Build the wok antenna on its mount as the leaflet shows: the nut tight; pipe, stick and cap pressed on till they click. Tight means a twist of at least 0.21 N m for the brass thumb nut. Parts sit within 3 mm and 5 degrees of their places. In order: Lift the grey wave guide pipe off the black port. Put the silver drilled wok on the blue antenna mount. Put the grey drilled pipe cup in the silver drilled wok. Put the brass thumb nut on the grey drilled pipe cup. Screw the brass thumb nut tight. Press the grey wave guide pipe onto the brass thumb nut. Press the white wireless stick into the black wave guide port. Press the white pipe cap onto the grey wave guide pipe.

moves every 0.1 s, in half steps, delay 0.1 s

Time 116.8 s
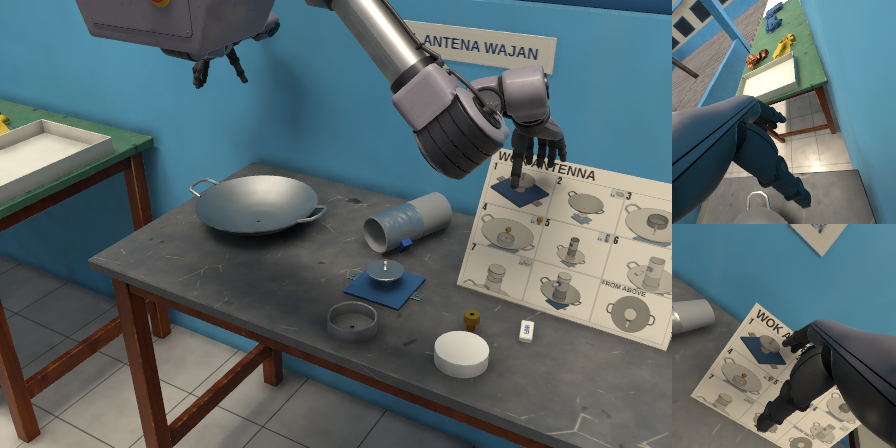C529 R591647565500600500552500585096t515488623i526605624m505606625r484606622l460602603e542590471 L425647717509599506598492482096t515512623i526395624m505394625r484394622l460398603e422596630

hold
R485500509498484498500 L505498486506514503500t500497501i500503501m500504500r500504500l501503501
R460500524497462492500 L511494463512538503500t500493501i499507501m500507500r501507500l501505503
R441502535497446490500 L517494443518554506500t500490501i499510501m500510500r501510500l502507504
R434502540497438488500 L516490437520560506500t500489500i499511500m500511500r501511500l501506503
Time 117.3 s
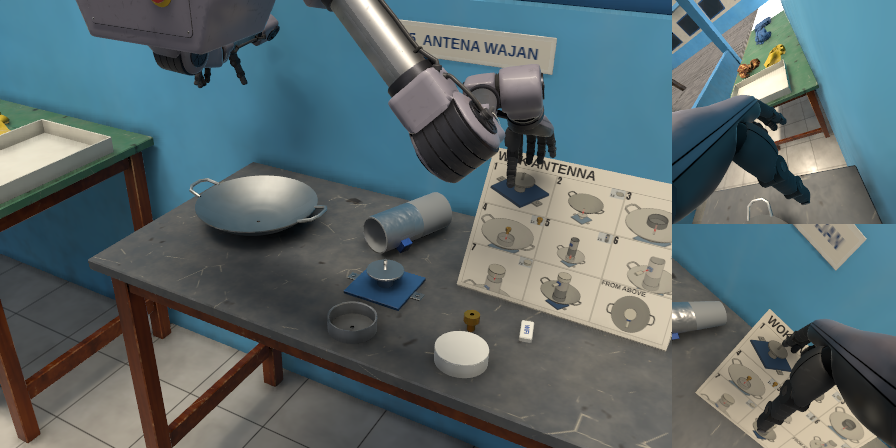C529 R585647569505600499532500595096t515488623i526605624m505606625r484606622l460602603e539594474 L427646711509599511592496461089t515505624i525402626m505400625r485400622l461402605e419606618

R436504538497438490500 L518488439522558506500t500489500i499510500m500511500r501511500l501506503
R438506538497438490500 L518488439522560506500t500489500i499510500m500511500r501511500l501506502
R436516538497438490500 L518490439520560506500t500489500i499510500m500511500r501511500l501507502
R436526538497438488500 L518490439520560506500t500494500i499509500m500506500r500505500l502508501
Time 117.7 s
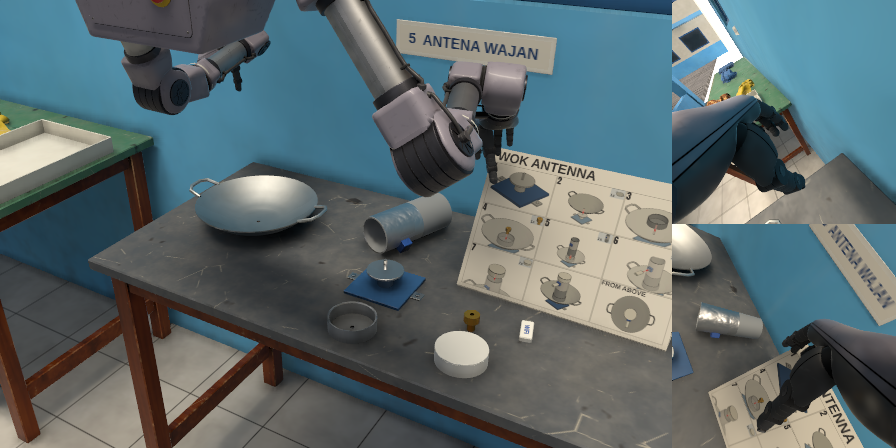C529 R572649577513599500489501599096t515488623i526605624m505606625r484606622l460602603e533603482 L431644699511597521568508427063t515492624i524415626m505414625r486414622l463411609e412617597

R436540540497438488500 L517490441522560506500t500496500i500504500m500505500r500505500l501506500
R436552538495438489500 L515490441522560506500t500501500i500499500m500501500r500504500l501504500
R438562536495440489500 L515490443520558504500t500486499i500506499m500504499l501503500
R438568536497440490500 L515490443520558504500t500499500i500502500m500502500r500501500
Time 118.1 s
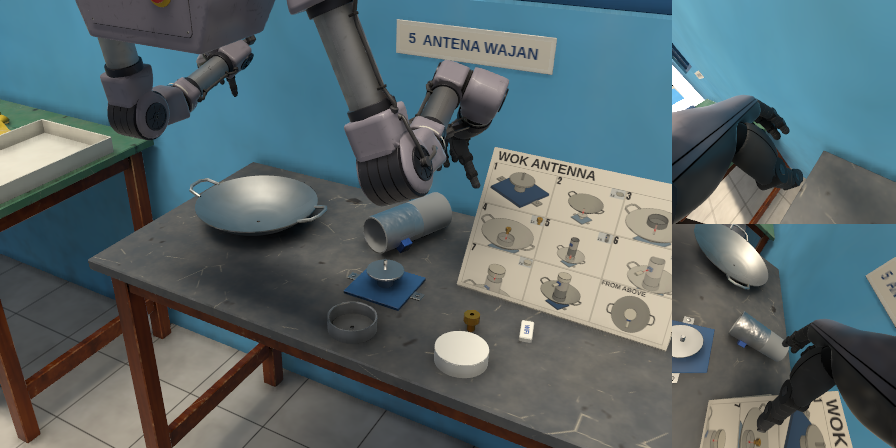C529 R560659585520598505448507585096t515488623i526605624m505606625r484606622l460602603e520614497 L434641687517594529533522408054t515488624i524419626m505419625r486420622l465418609e404620577

R436572536497438488500 L516490439520560504500t500498500m500501500r500501500
R436570536497438488500 L515490441520560504500m500501500
R453550530497454492500 L517490445520560504500
R479522514498478496500 L517490445520560504500
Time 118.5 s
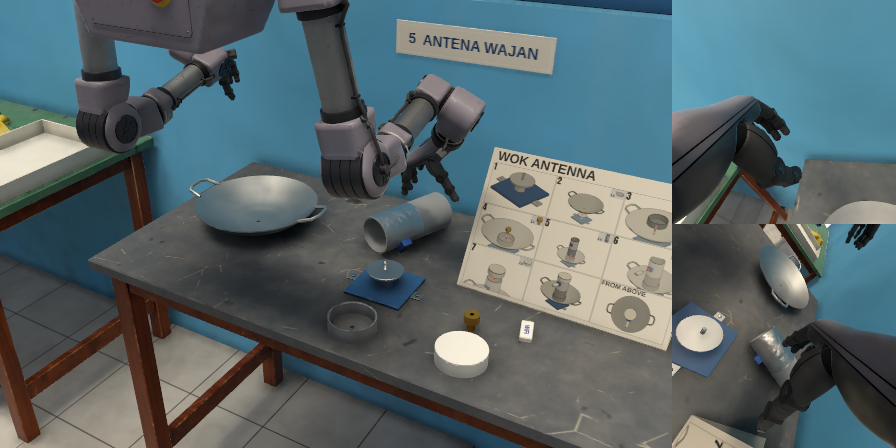C529 R548672592524596512419513558096t515488623i526605624m505606625r484606622l460602603e507620513 L438639676526591533492536407050t515485624i523421626m505421625r486421622l465420609e393620563

L517490441520562506500
L515490441520560506500
R500500500 L515490443520562504500
L517490443520562504500
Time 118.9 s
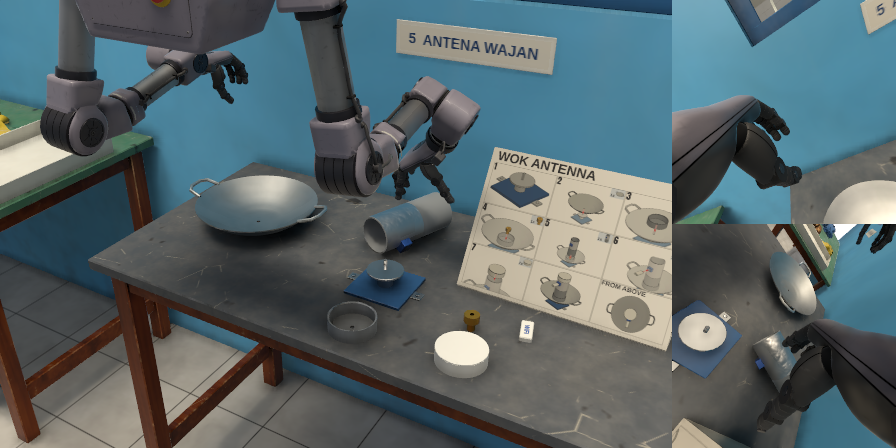C529 R547673593524596513418514555096t515488623i526605624m505606625r484606622l460602603e507620514 L441637664536587533454547424050t515485624i523421626m505421625r486421622l465420609e378617558

L517490443518562504500
L517490443518560506500
L515490445518560506500
L517488443520562506500
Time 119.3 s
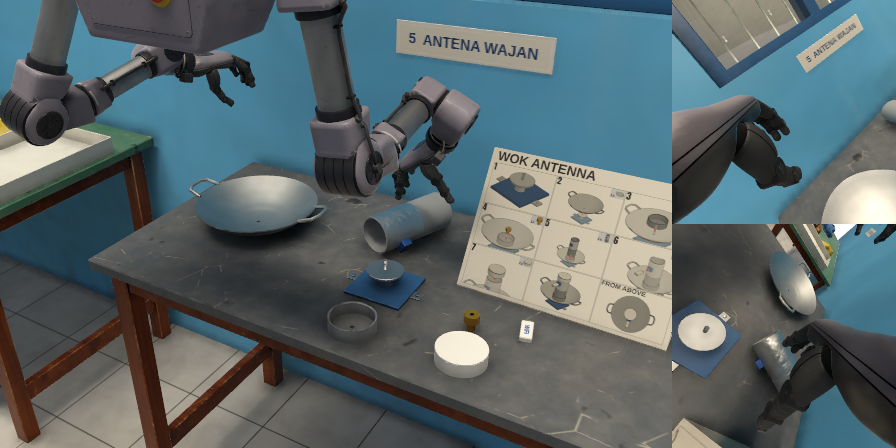C529 R547673593524596512418514556096t515488623i526605624m505606625r484606622l460602603e507620514 L445634652544585528427552457050t515486624i523421626m505421625r486421622l465420609e360611563

L517490445518562504500
L517488445518562504500
L517488445518562506500
L517488445518560506500
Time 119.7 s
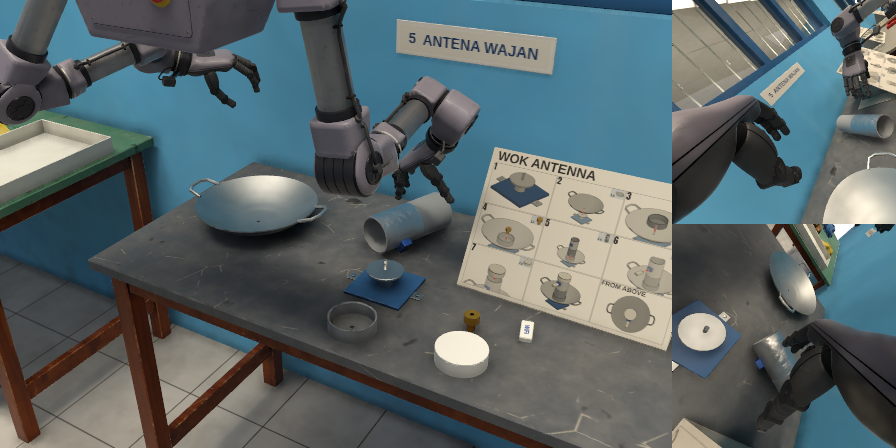C529 R547673593524596512418514556096t515488623i526605624m505606625r484606622l460602603e507620514 L449632641551584519415552499050t515486624i523421626m505421625r486421622l465420609e349605574

L514492459514546503500
L508496479506526503500
hold
hold
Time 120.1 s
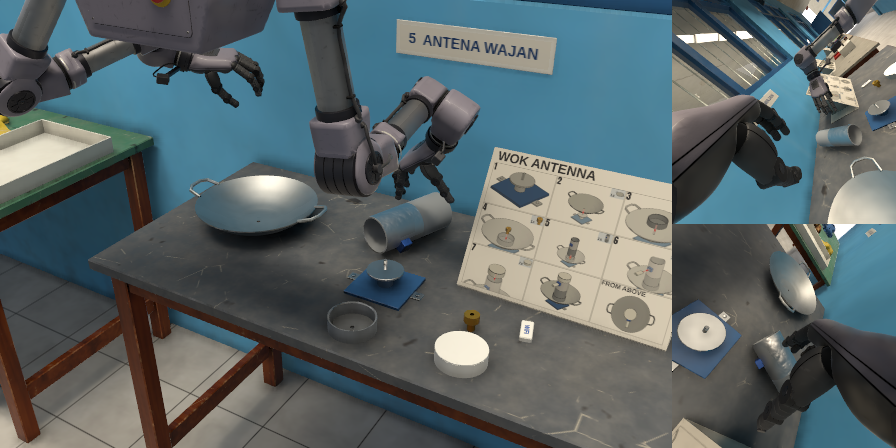C529 R547673593525596512418514556096t515488623i526605624m505606625r484606622l460602603e507620514 L451631635553584514416550520050t515486624i523421626m505421625r486421622l465420609e349604578

hold
B502503498
B506511491
B511523482
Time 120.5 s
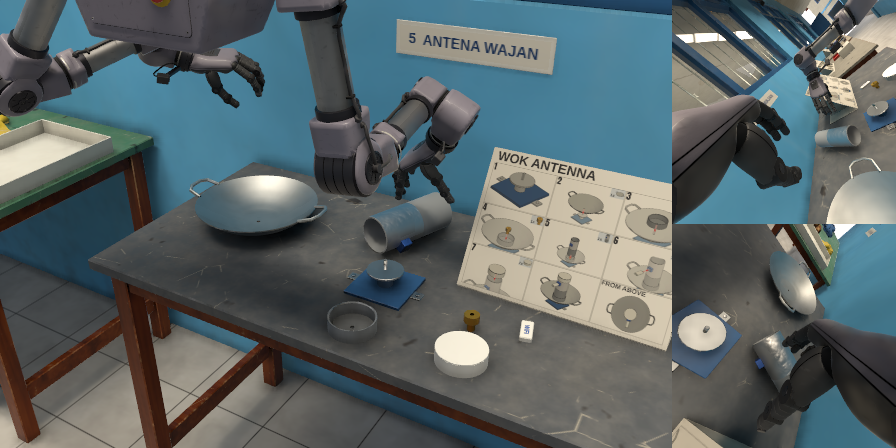C529 R547673593525596512418514556096t515488623i526605624m505606625r484606622l460602603e506620515 L451631636553584513416550520050t515486624i523421626m505421625r486421622l465420609e348604581

B517535473
B523544466
B528552460
B531558455
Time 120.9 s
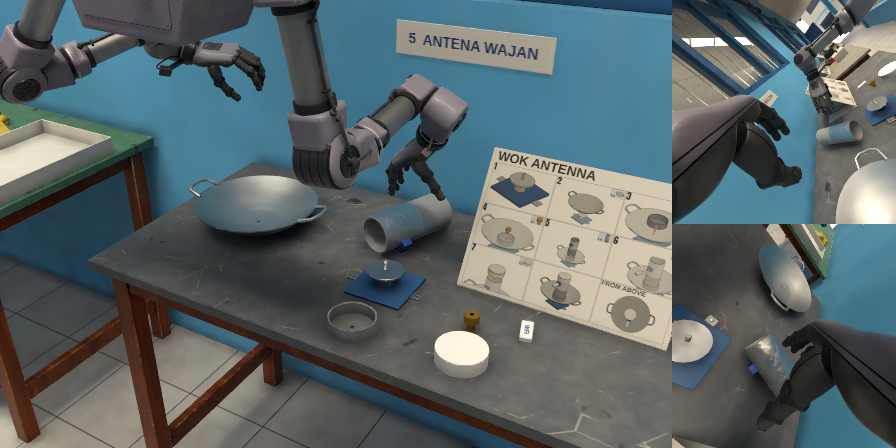C529 R542673599526596510424514563096t515488623i526605624m505606625r484606622l460602603e494620526 L450631651554584508418550528050t515486624i523421626m505421625r486421622l465420609e343604605

B533560453
B533560452
B532558454
B529553459
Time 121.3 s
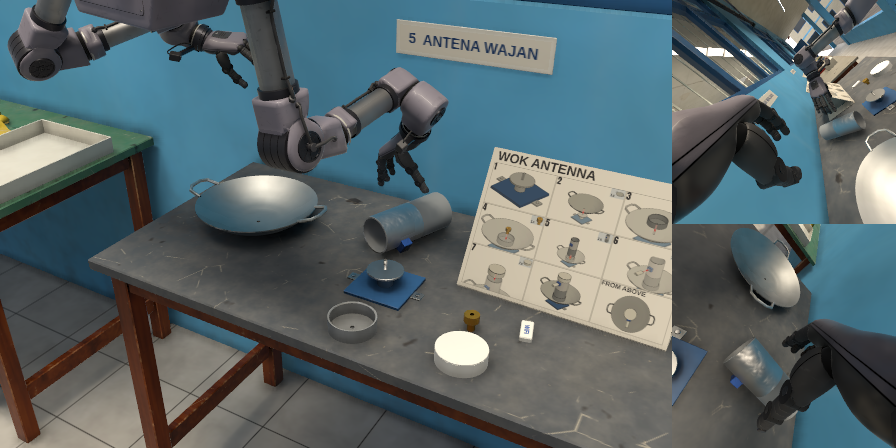C529 R536673610527596507433513573096t515488623i526605624m505606625r484606622l460602603e479620543 L452631674554584501422550539050t515486624i523421626m505421625r486421622l465420609e340604642

B525547463
B520538470
B515529477
B508516488
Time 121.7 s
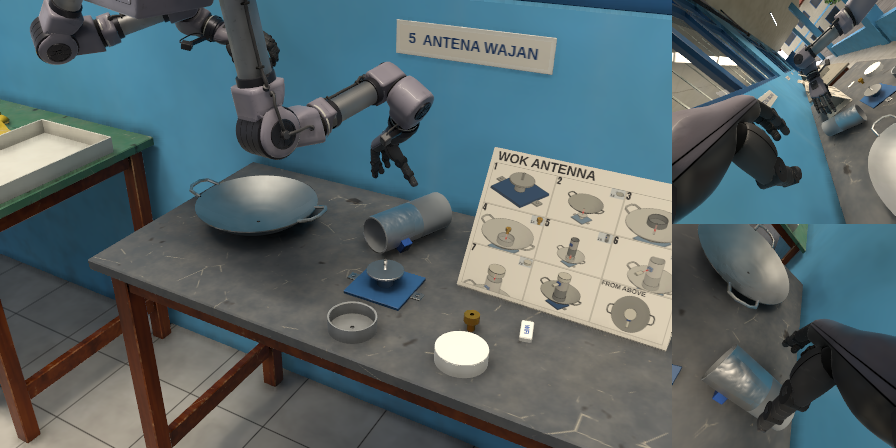C529 R533673617527596504439513578096t515488623i526605624m505606625r484606622l460602603e471620554 L455631688554584496426550545050t515486624i523421626m505421625r486421622l465420609e340604664

hold
hold
hold
hold
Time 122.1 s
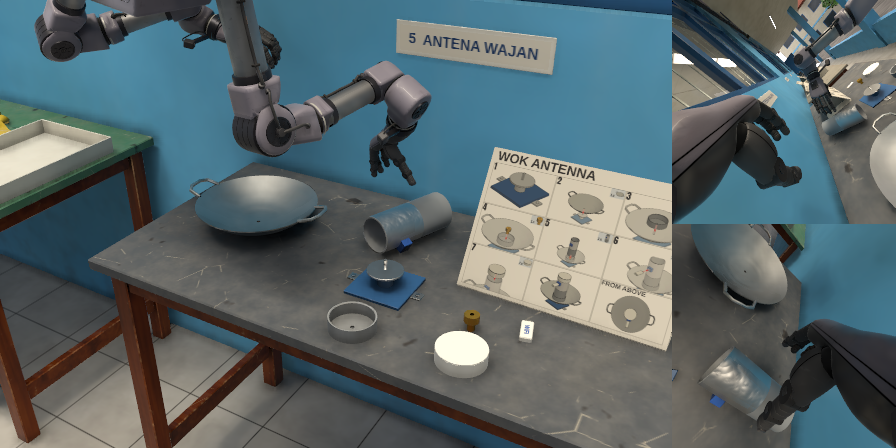C529 R533673618527596504440514579096t515488623i526605624m505606625r484606622l460602603e469620557 L455631689554584495426550546050t515486624i523421626m505421625r486421622l465420609e340604669

hold
hold
R500500500500502500500
R500502502
R500502502500502500500
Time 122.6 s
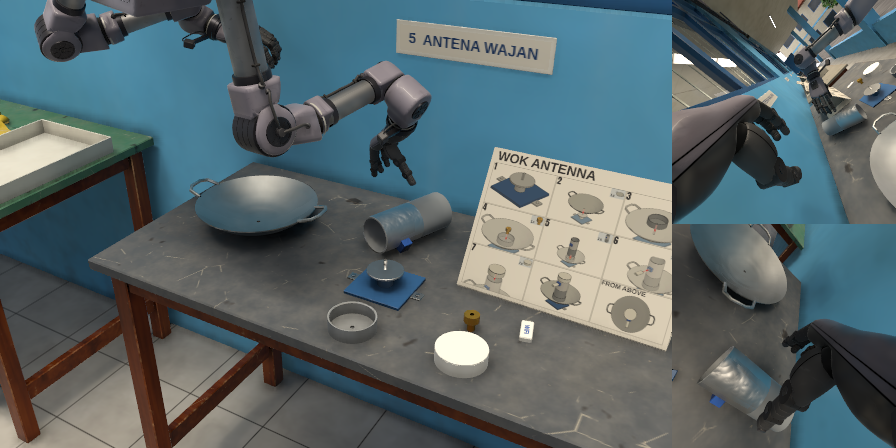C529 R533673618527596504441514580096t515488623i526605624m505606625r484606622l460602603e469620557 L455631690554584495426550546050t515486624i523421626m505421625r486421622l465420609e340604669

hold
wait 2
R500504500 L500504500
R500518500e498518500 L500518500e500518500
R500534500e498536500 L500536500e500536500
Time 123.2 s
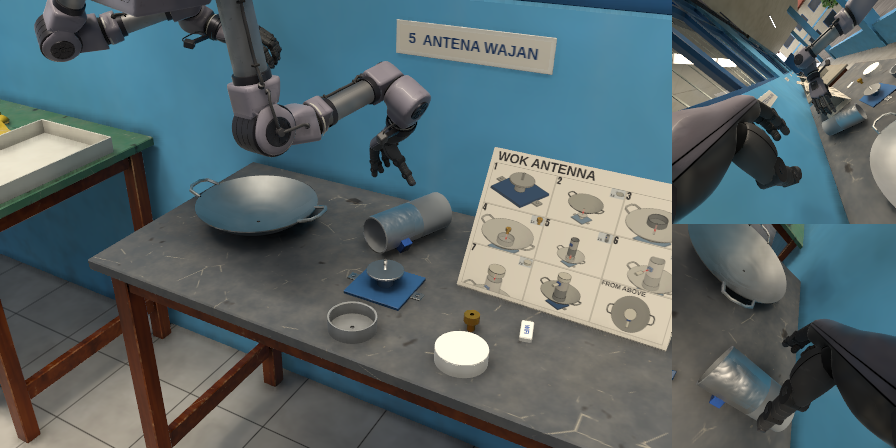C529 R533674618527596503442514580096t515488623i526605624m505606625r484606622l460602603e469621558 L455631690554584495426550546050t515486624i523421626m505421625r486421622l465420609e340605669

R500548500e498546500 L500548500e500546500
R500550500e498544502 L500548500e502546498
R500546500e498544500 L500546500e500544498
R500532500e498540498 L500532500e497538506
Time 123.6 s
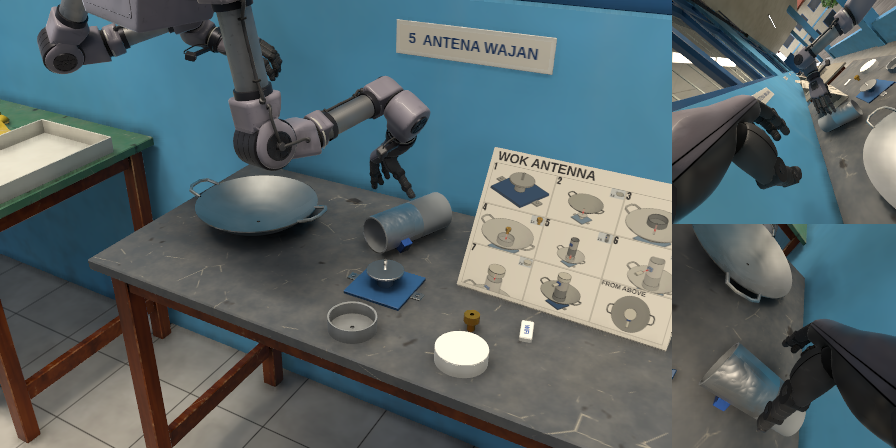C529 R533683618527596503442514580096t515488623i526605624m505606625r484606622l460602603e469630558 L455641690554584495426550546050t515486624i523421626m505421625r486421622l465420609e341615669

hold
hold
hold
hold
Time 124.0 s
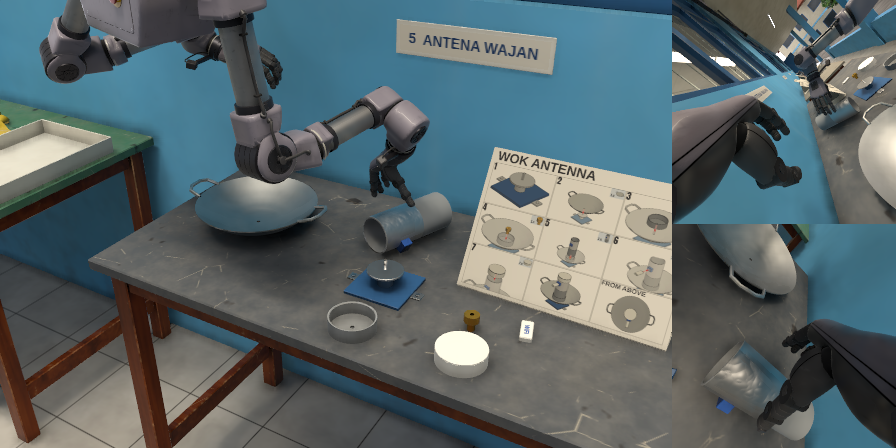C529 R533686618527596504441514580096t515488623i526605624m505606625r484606622l460602603e469633558 L455644690554584495427550546050t515486624i523421626m505421625r486421622l465420609e340617670

hold
hold
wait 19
R508530501
R516560499
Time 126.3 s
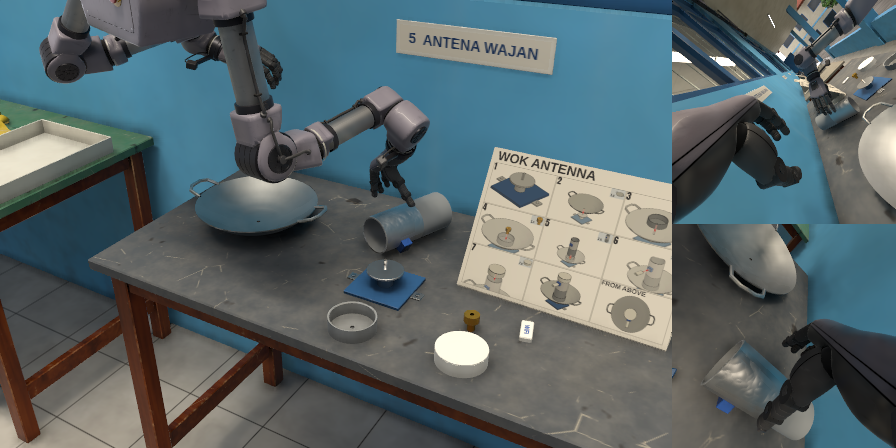C529 R533688618527596504441514580096t515488623i526605624m505606625r484606622l460602603e469633558 L455644690554584495426550546050t515486624i523421626m505421625r486421622l465420609e340617669

R522576500
R522574502
R518558502500500498500
R510538501
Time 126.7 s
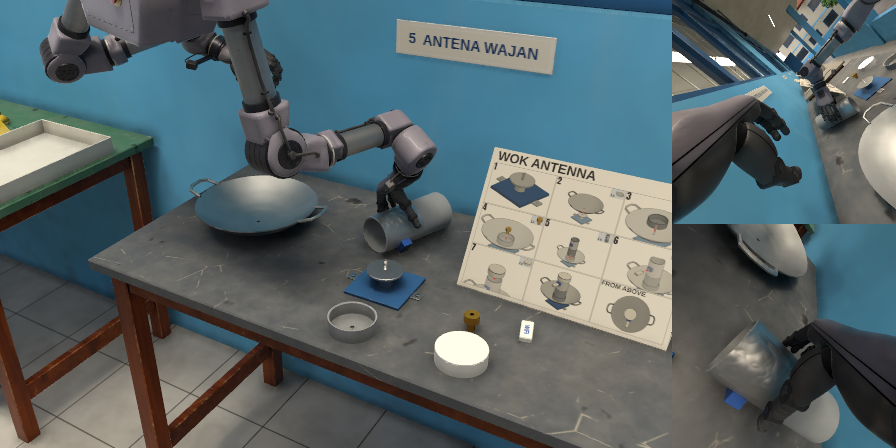C529 R538703619527596503441514580096t515488623i526605624m505606625r484606622l460602603e474632562 L455644690554584495426550546050t515486624i523421626m505421625r486421622l465420609e340617669

R506524501
R504514502
R502508500
hold
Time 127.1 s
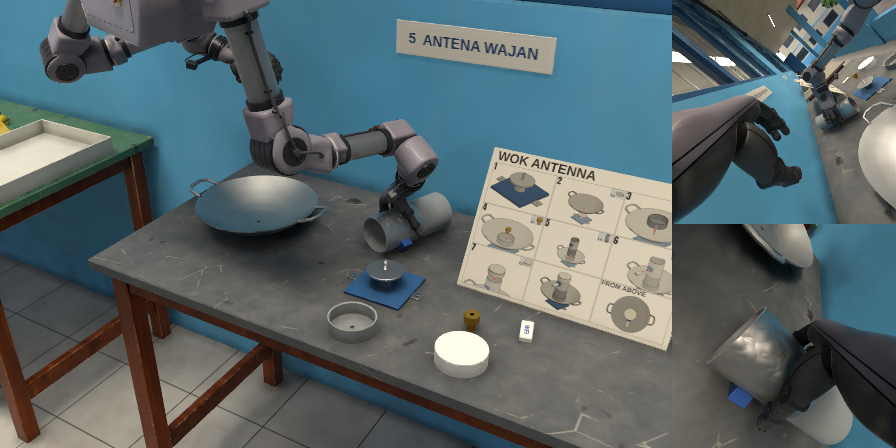C529 R539706619528596504441514580096t515487623i526606624m505606625r484606622l460602603e475632563 L455644690554584495426550546050t515486624i523421626m505421625r486421622l465420609e340617669

hold
R500502500
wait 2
Rm500498500r500498500l500499501
Rm500495500r500495500l501497502
hold
Rm500495500r500495500
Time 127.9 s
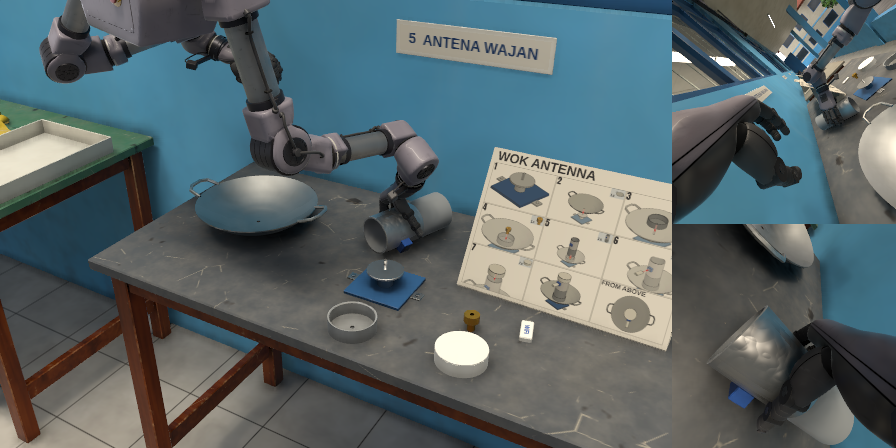C529 R539706619528596503442514580096t515487623i526606624m505603625r484603622l461600604e475632563 L455644690554584495426550546050t515486624i523421626m505421625r486421622l465420609e340617669

Rm500495500r500495500l501496502
Rm500495500r500495500l501496502
Rm500495500r500495500l501496502
Rm500495500r500495500l501496502
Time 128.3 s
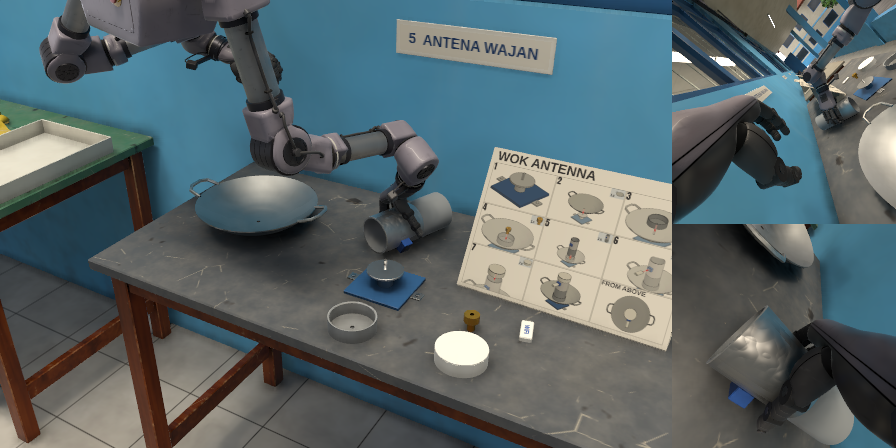C529 R539706619528596503442514580096t515487623i526606624m505598625r485598622l462596606e475632563 L455644690554584495426550546050t515486624i523421626m505421625r486421622l465420609e340617669

Rm500495500r500495500l501496502
Rm500499500r500499500l500499500
Rt500522505i499489503m500496500r500499500l500502499
Rt501545504i498478505m500490500r500499500
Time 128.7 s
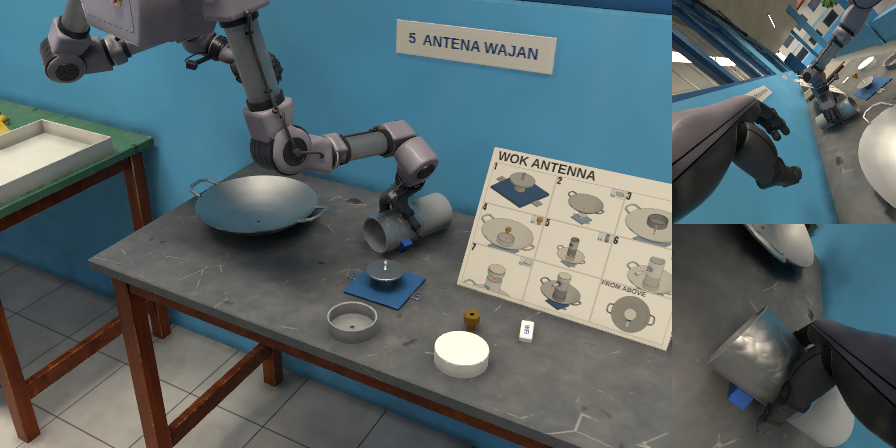C529 R539706619528596503441514580096t515488623i526604625m505594625r485595622l463591608e475632563 L455644690554584495426550546050t515486624i523421626m505421625r486421622l465420609e340617669

Rt502561499i498471504m500485499r500495501
Rt502556498i498473504m500483499r501491501l500501500
Ri498472503m500482498r501489501
R500494500i498475503l500499500
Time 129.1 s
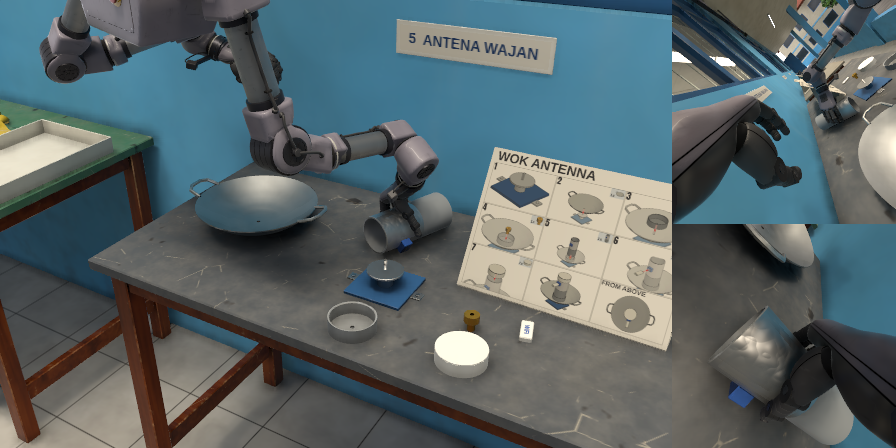C529 R539706619528596503442514580086t515497625i525601626m505594625r485595622l462593608e475632563 L455644690554584495426550546050t515486624i523421626m505421625r486421622l465420609e340617669

R500484502i498473503m500482498l500499500
R497466506
R492456517i499476503m500481498r501489500l500501500
R476464544
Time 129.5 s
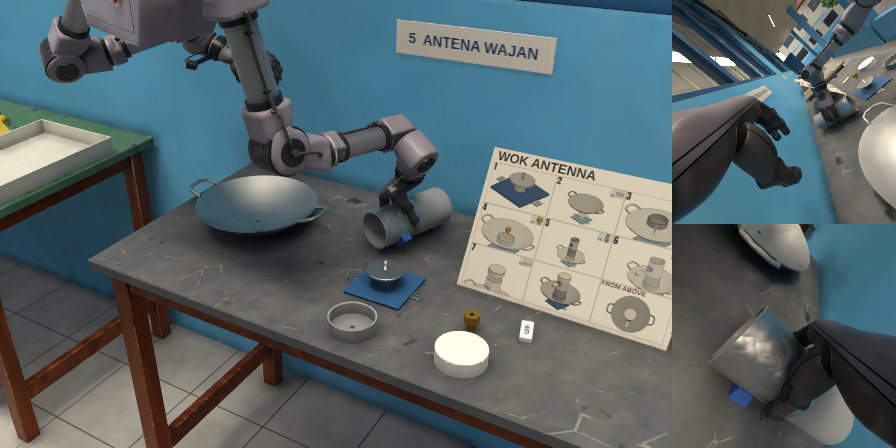C529 R538701620528596503442514580084t514497625i525599626m505594625r485595622l462593607e474632563 L455644690554584495426550546050t515486624i523421626m505421625r486421622l465420609e340617669

R464480569
R466504563t503550497i499475503m500482498l500498501
R480520538
R493524513
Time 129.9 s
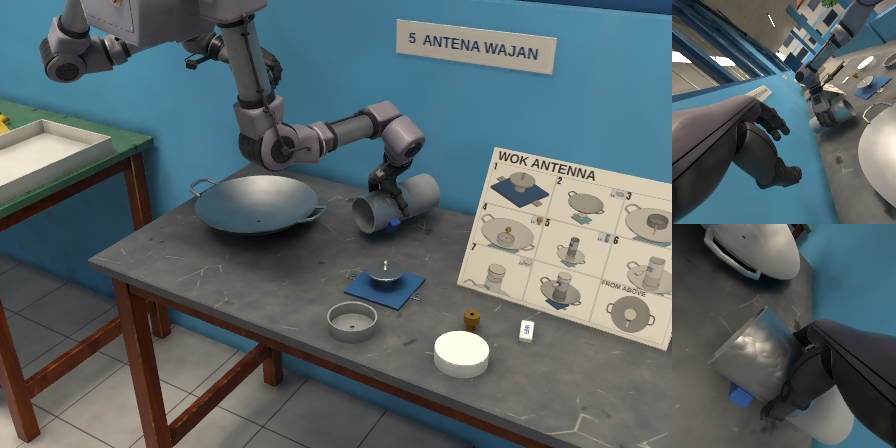C529 R532701631528596503441514580085t515497625i525599626m505594625r485595622l462593608e469632572 L455644690554584495426550546050t515486624i523421626m505421625r486421622l465420609e340617669

R498518504i499475503l500501500
R500510502
R500504500
hold
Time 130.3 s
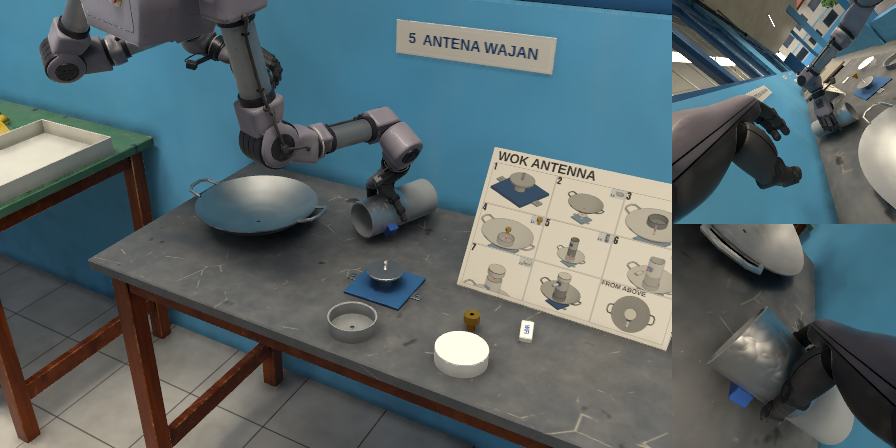C529 R532703632528596503441514580085t515497625i525599626m505594625r485595622l462593608e469632573 L455644690554584495426550546050t515486624i523421626m505421625r486421622l465420609e340617669

Ri499475503
R500500500i499476503
R500504500i499476503
R500508500i499476503
R500510500i499476503
R500510500i499476503
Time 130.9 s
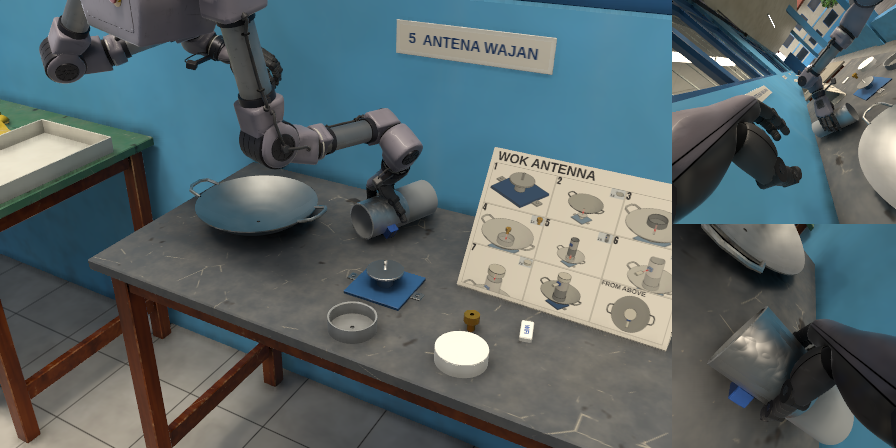C529 R532705632528596504441514580085t515497625i525599626m505594625r485595622l462593608e469632574 L455644690554584495426550546050t515486624i523421626m505421625r486421622l465420609e340617669

R500512500t503549497i499476503r500489501
R500512500i499476503m500481498r500489501
R502512500i499476503r500489501
R500498498i499476503r500489500l499501500
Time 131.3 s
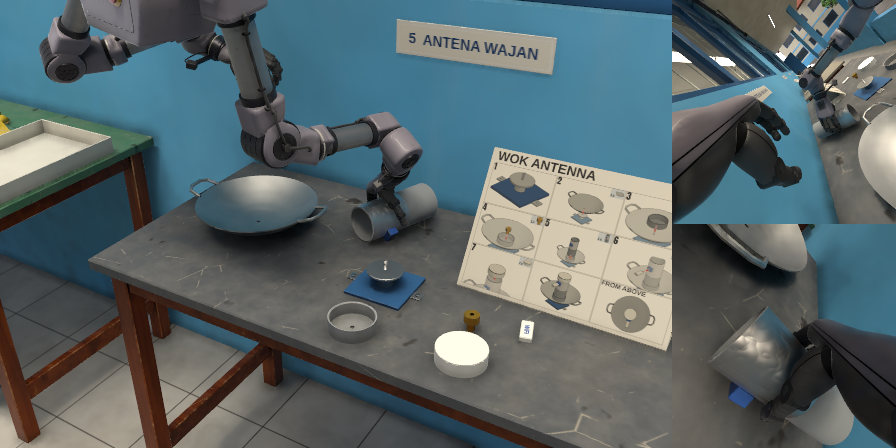C529 R532706632528596504442514580085t515497625i525599626m505594625r485595622l462593608e470632574 L455644690554584495426550546050t515486624i523421626m505421625r486421622l465420609e340617669

Ri499476503r500490500l499501500
Ri499477503m500482499r500490500
Ri499477503r500490500l500498501
Ri499477503r500490501l500501500
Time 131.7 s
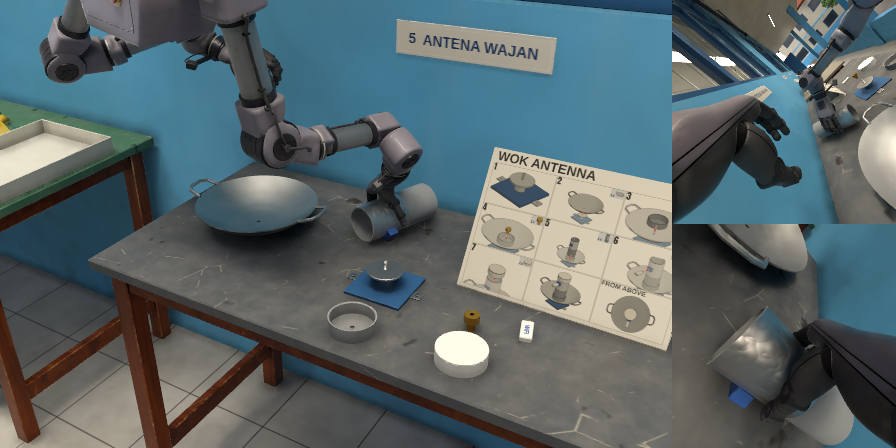C529 R532706632528596503441514580085t515497625i525599626m505594626r485595622l462593608e470632574 L455644690554584495426550546050t515486624i523421626m505421625r486421622l465420609e340617669

Ri499476503m500482498r500489501
R500500500t501527502i500487503m500490500r500494500 L492516499498506502500
Rt500502500i500499500m500499500r500499500l500499500 L476548496496518504500
Rt500499500i500499500m500501500r500501500l500501500 L462576495493528507500
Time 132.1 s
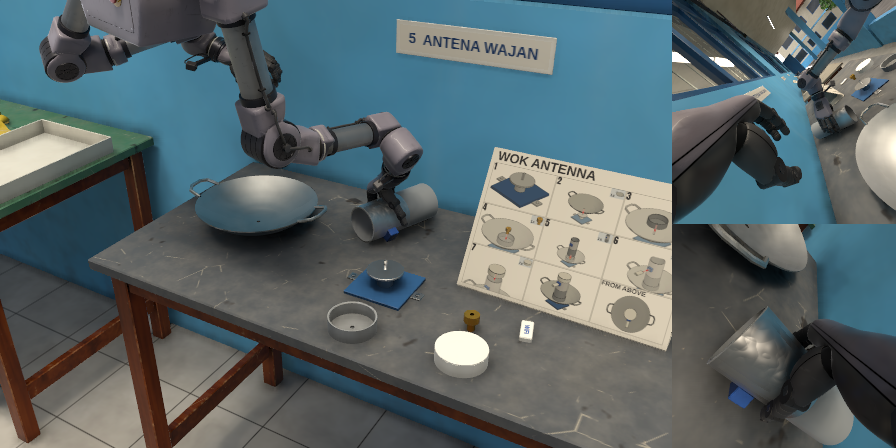C529 R532706632528596504441514580088t514494624i526602626m505594626r485594622l462592608e470632574 L453648689553585491428550549050t515486624i523421626m505421625r486421622l465420609e340616671

Ri500499501 L459588492493532507500
Rt501503501m500502500r500502500 L459588492493534509500
Ri500501500m500502500r500502500l499503499 L457588492491534509500
Rt501500500i500501500m500505500r500505500l499505498 L457586492491534509500
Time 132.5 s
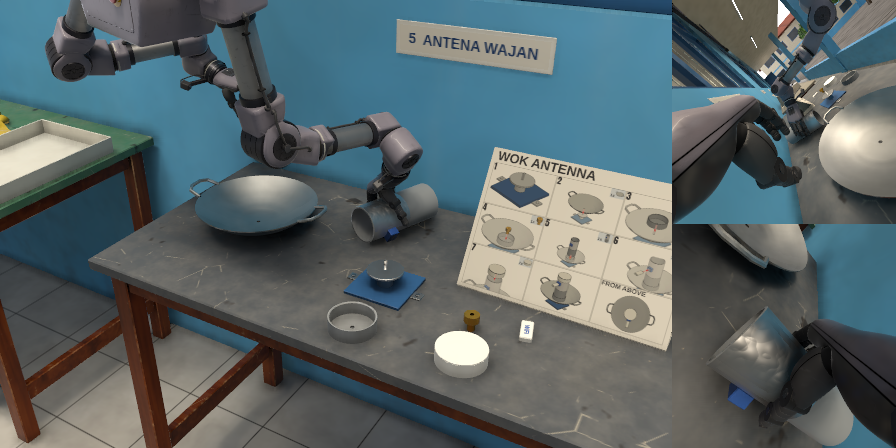C529 R532706632528596503442514580092t515492624i526602626m505596626r485596622l462592608e470632574 L444666687544586476439549562050t515486624i523421626m505421625r486421622l465420609e344619673

Rt501497499i500503499m500510499r499509500l498508496 L459586492493534509500
R500496500t501496499i500502499r499509500l498508496 L459590490493534509500
R500488500498500500500t501496499i500502499 L459590492493534509500
R498476502t500497499i500504499m500502500 L463580493493530509500
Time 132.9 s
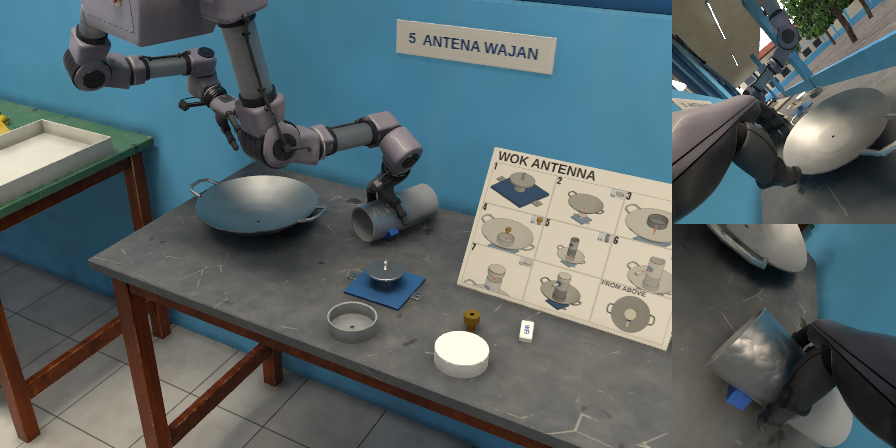C529 R532706632528596503441514580096t515489623i526602625m505605625r484606622l461599605e469632574 L436682685534587463450550571050t515486624i523421626m505421625r486421622l465420609e353623672

R495458506500500500500t500499500m500501500 L472562493495524508500
R491438505i500503499 L480542494497516506500
R480416502504500504500t500501501 L488524497500510504500
R476422500 L496508500500504504500
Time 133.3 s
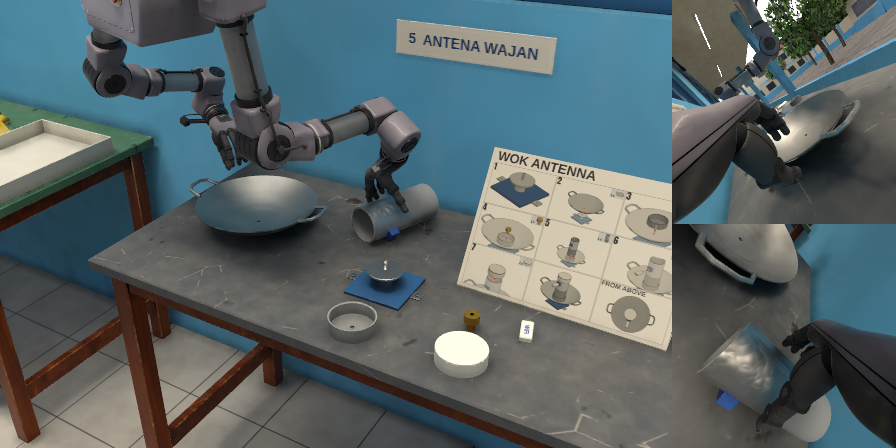C529 R530693633528596504441514580096t515487623i526606624m505606625r484607622l460601604e465633573 L430694683524586456460551576050t515486624i523421626m505421625r486421622l465420609e365628672

R484452501502500504500
hold
hold
hold
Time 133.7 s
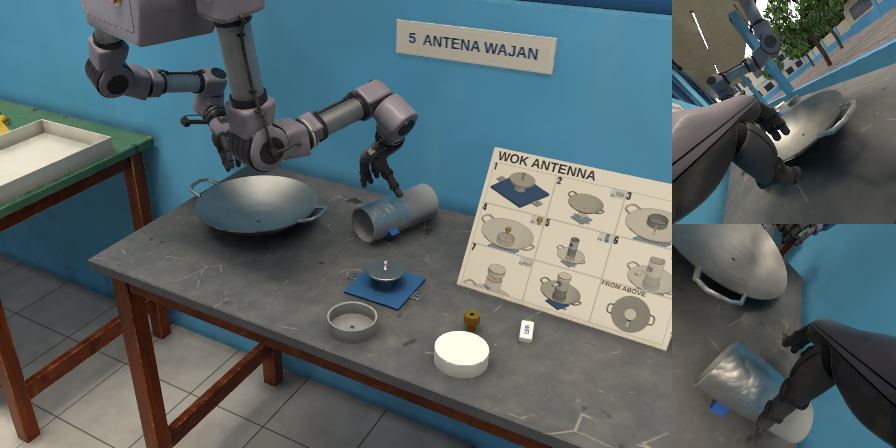C529 R528687633526596505441512580096t516488623i526606624m505606625r484607622l460601604e464633572 L430694683523586456460550576050t515486624i523421626m505421625r486421622l465420609e365628672

hold
R471482485507502509500t499505501i500497501m500496500r500497500l501497501 Lt500497500i500503500m500502501r500503500l501503500
R440464470514504517500t499508501i499494501m500493500r501493500l501495503 Lt500493500i499507500m500506501r501507500l501506500
R418464456518504524500t500511501i499491501m500490500r501490499l502493503 Lt500490500i499510500m500509500r501510500l502509500
R414472454518504526500t500512501i499490500m500489500r501490499l501493503 L498502500t500491500i499506500m500506500r500505500l502509500
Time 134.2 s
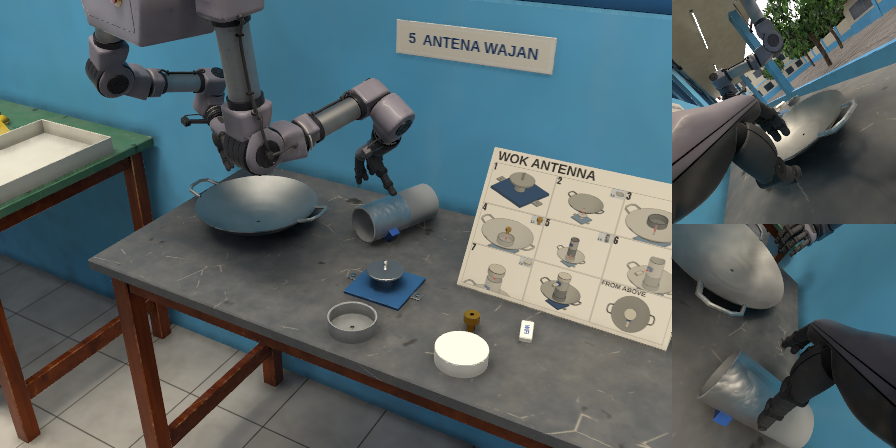C529 R520683629519598510442503582093t515492624i525601626m505601625r484602622l462596606e458634562 L430694683523586455460550576042t515482624i523425626m505424626r487425622l466424609e365628672

R416480456518504526500i499490500m500489500r501490500l502492503 Lt500496500i499506500m500506500r500505500l501504500
R414488456520504526500i499490500m500489500r501490500l502492502 Lt500497500m500504500l501503500
R414506454520504526500i499489500m500489500r501489500l502492501 Lt500492498i499507498m500503499
R414522454520504526500t500500498i499489500m500489500r501489500l502491500 Lt499500500i500501500m500501500
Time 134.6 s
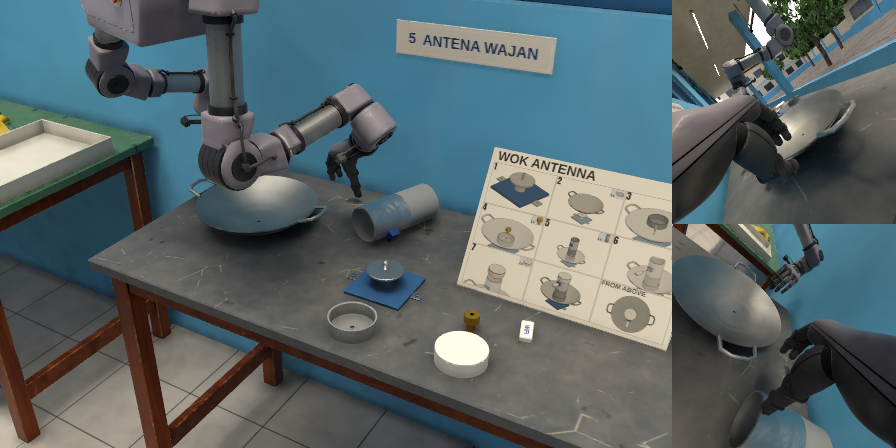C529 R502679621503597522446483582068t515504626i524588626m505587625r485589622l464586610e450631543 L430694683523586455460550576028t515475624i522433626m505432626r487432622l467430610e365628672

R414536454520504526500t500504499i499489500m500489500r501489500l502491500 Lt499500500i500499500
R416544456520504524500t500508500i499489500m500489500r501489500l502490500 Lt500503501
R418548456518504524500t500510500i499489500m500489500r501489500l502490500
R420548456518504524500t500511500i499494500m500495500r500495500l501496500
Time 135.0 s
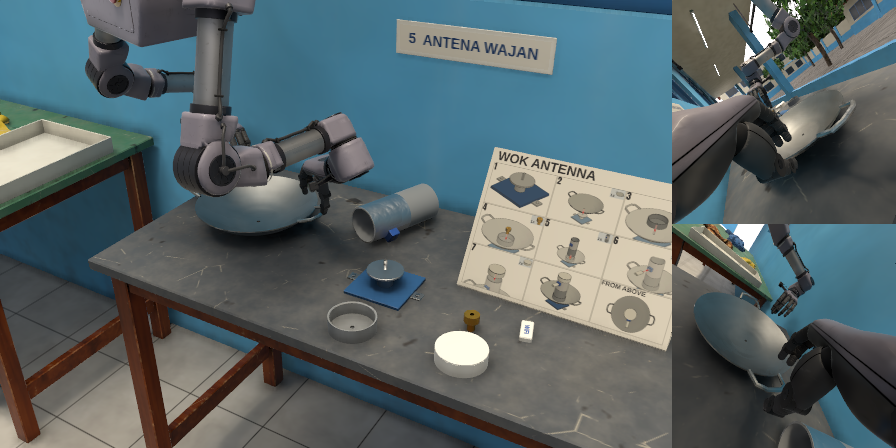C529 R484686612487593535453463580050t515509625i523574626m505574625r487575622l466575610e444625528 L430694683523586455460550576026t515474624i522433625m505432626r487432622l467431610e365628672

R437540466514504519500t500511500i500495500m500495500r500495500l501496500
R458526476511502513500t500511500r500497500l501497500
R477514488t500504499i500496499
R490506495t501519495i499489497m500494498l500499500
